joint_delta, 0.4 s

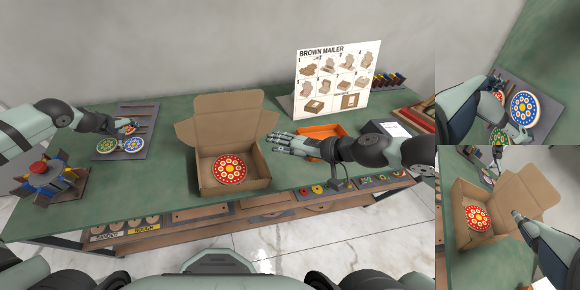R joints 124 83 72 135 51 -5 -75, 408 -213 945, 12 13 -98, 70 69 18, 24, tips 47 87 62, 22 120 82, 3 128 86, -15 122 82. L joints 120 62 55 98 47 3 -65, 554 338 877, -1 1 -100, -99 17 1, 81, tips 13 17 99, 18 -96 100, 3 -96 102, -10 -97 98. Torso joints 650. Base. Head 0 52. Camera 129 0 1376, 61 0 -79, 0 -100 0

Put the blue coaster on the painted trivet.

R500501500500500500500499t500500500i500499501m500500500r500500500 L437500477499418550505500t500497502i500503502m500503502r500503502 B500500500 E500499
